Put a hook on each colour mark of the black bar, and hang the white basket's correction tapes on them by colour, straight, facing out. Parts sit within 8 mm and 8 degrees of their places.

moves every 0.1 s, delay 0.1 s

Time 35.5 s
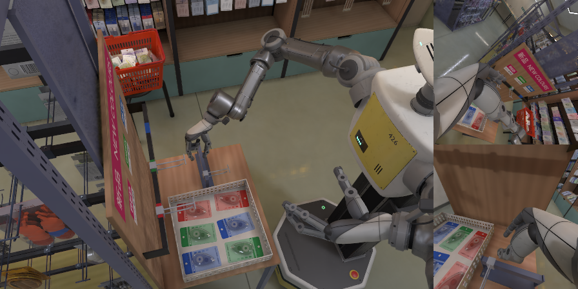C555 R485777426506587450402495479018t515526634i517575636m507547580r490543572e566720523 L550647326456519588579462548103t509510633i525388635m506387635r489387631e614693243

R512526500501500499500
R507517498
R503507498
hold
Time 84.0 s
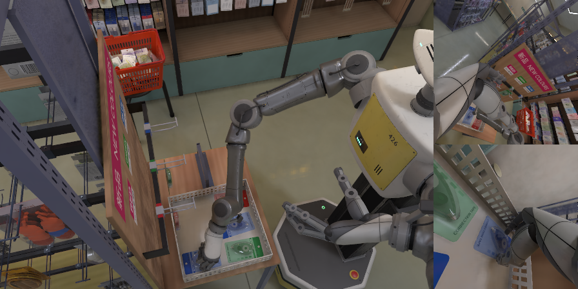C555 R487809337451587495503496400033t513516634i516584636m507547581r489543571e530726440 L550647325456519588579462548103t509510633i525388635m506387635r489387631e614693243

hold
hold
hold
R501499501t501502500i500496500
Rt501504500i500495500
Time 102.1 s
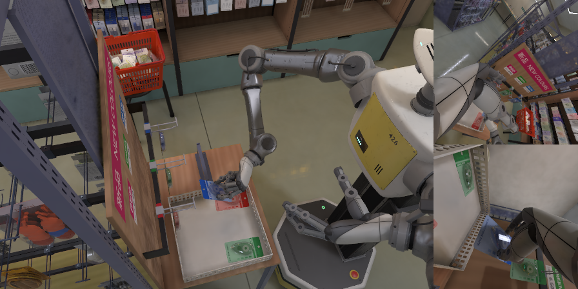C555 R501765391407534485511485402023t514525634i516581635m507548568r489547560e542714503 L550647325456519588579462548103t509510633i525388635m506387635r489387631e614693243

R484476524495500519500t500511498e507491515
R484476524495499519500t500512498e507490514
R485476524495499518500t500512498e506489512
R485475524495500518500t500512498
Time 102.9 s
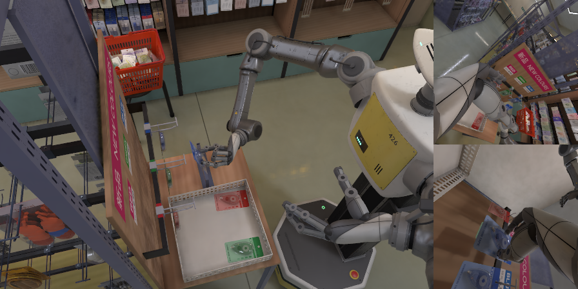C555 R487742411404479482522480404023t514525634i516581635m507548568r489546560e547705513 L550647326456519588579462548103t509510633i525388635m506387635r489387631e614693243

R486481516496500516500t500511498
R488485513497501513500t500511498
R491491508498501509500t500512498
R495496504498501505500t500512498
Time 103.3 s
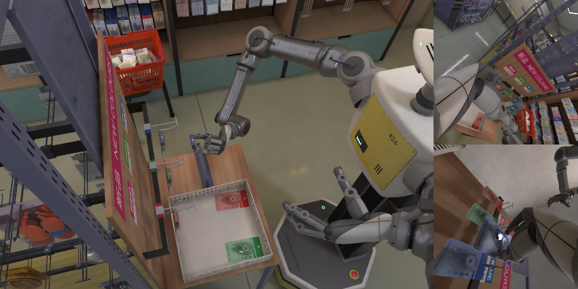C555 R482734417411458484526481405023t514525634i516581635m507548568r489546560e546705512 L550647326456519588579462548103t509510633i525388635m506387635r489387631e614693243

R498498501t500512498
Rt500511498
Rt500511497
Rt500511497
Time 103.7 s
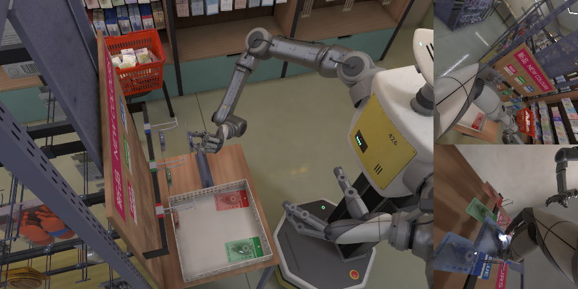C555 R481733418412455485526480406023t514525634i516581635m507548568r489547560e546705512 L550647326456519588579462548103t509510633i525388635m506387635r489387631e614693243

Rt500512497
Rt500511498
Rt500511498
Rt500511498
R502498500t500512498
Rt500512498
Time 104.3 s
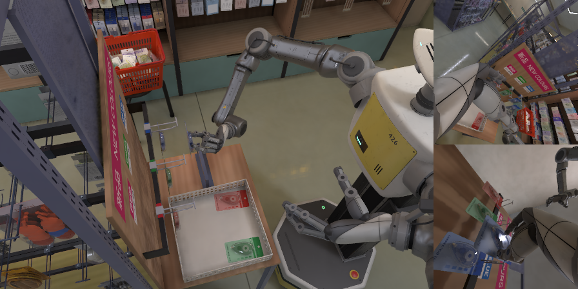C555 R481733418412456485526480405023t514525634i516581635m507548568r489547560e546705512 L550647326456519588579462548103t509510633i525388635m506387635r489387631e614693243

Rt500512498
R500499501t500511498
R496499506500500501500t500511498
R492500511t500511498e498494500
R489500516500499501500t500512498
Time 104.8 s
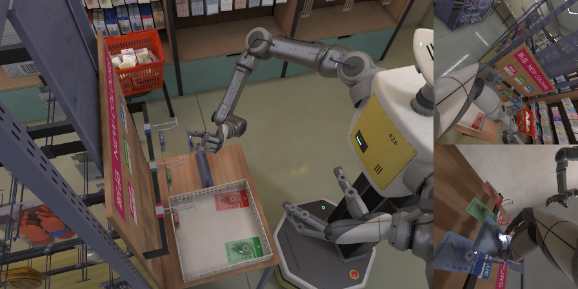C555 R479733419412455485526480405023t514525634i516581635m507548568r489546560e546704512 L550647326456519588579462548103t509510633i525388635m506387635r489387631e614693243

R487500517t500512497
R487500512499500500500t500512497
R488500505t500511497
R490501500t500511498
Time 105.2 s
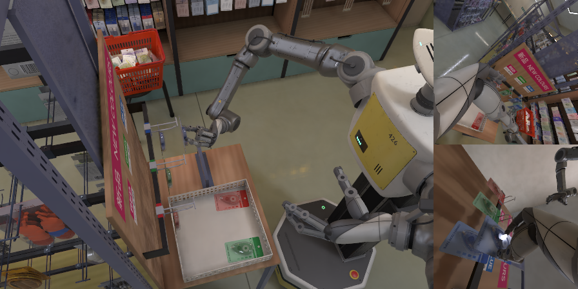C555 R474733425412454485527480406023t514525634i516582635m507548568r489546560e545703512 L550647326456519588579462548103t509510633i525388635m506387635r489387631e614693243

R492502498t500511498
R494502498t500511498
R496502499t500511498
Rt500511498
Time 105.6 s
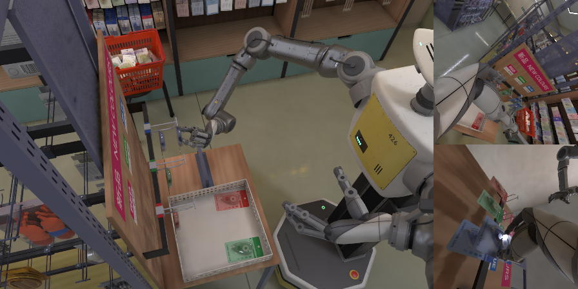C555 R470734424412454485527480406023t514525634i516581635m507548568r489546560e544704510 L550647326456519588579462548103t509510633i525388635m506387635r489387631e614693243

Rt500512498
R501499500t500512498
Rt500511498
Rt500511497
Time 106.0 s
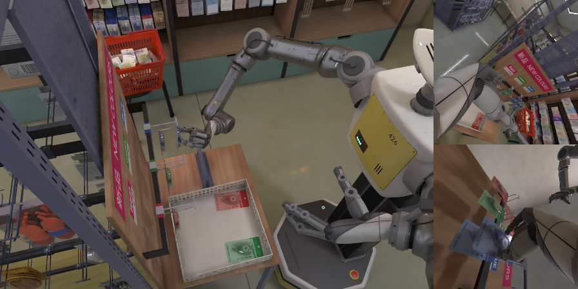C555 R469735424412454485527480406023t514525634i516581635m507548568r489546560e544704510 L550647326456519588579463548103t509510633i525388635m506387635r489387631e614693243

R501498500t500511497
R501497500t500511498
R500497500t500511498
R499499500t500511498
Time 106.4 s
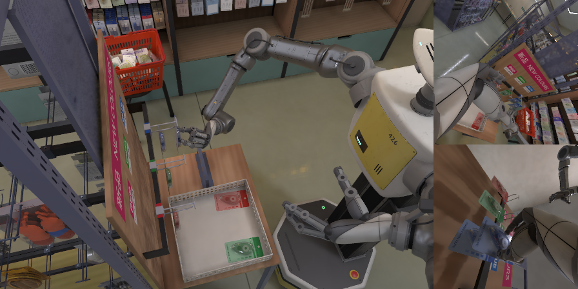C555 R469734424412454485527479406023t514525634i516581635m507548568r489546560e544704510 L550647326456519588579462548103t509510633i525388635m506387635r489387631e614693243

R499500500t500512498
R499500500t500512498
Rt500511498
Rt500511498
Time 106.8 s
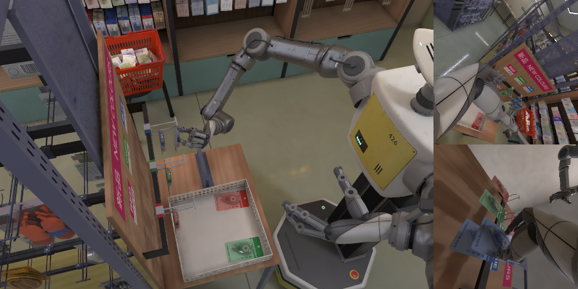C555 R468735424412454485527480406023t514525634i516581635m507548568r489546560e544704510 L550647326456519588579462548103t509510633i525388635m506387635r489387631e614693243

Rt500511498
Rt500511498
Rt500512497
R503497500t500512497
R506496501t500511498
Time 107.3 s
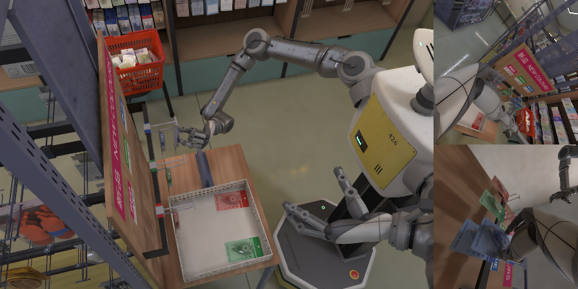C555 R469734424412454485527480406023t514525634i516581635m507548568r489546560e544704510 L550647326456519588579462548103t509510633i525388635m506387635r489387631e614693243

R510496502t500511498
R513497501t500511498
R515498497500500501500t500512498
R516498492t500512498
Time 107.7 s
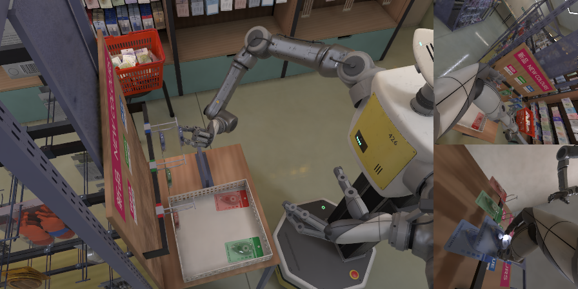C555 R474733424412454485527480406023t514525634i516581635m507548568r489547560e546704512 L550647326456519588579463548103t509510633i525388635m506387635r489387631e614693243

R516498489t500511498
R516498489t500511497
R514498491t500511497
R512498493t500511497
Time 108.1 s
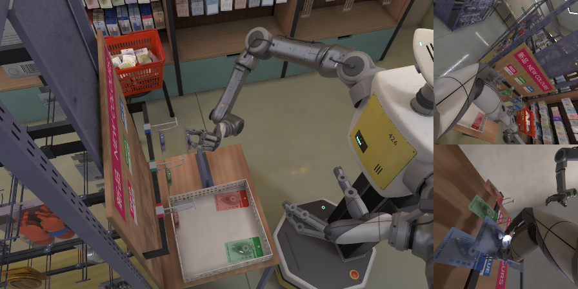C555 R480733419412454485527480406023t514525634i516581635m507548568r489546560e546705512 L550647326456519588579462548103t509510633i525388635m506387635r489387631e614693243

R507498496t499511498
Rt499511498
R501499500t499511498
Rt499512498
R501499501t499512498
R496499505t499512498e497496498
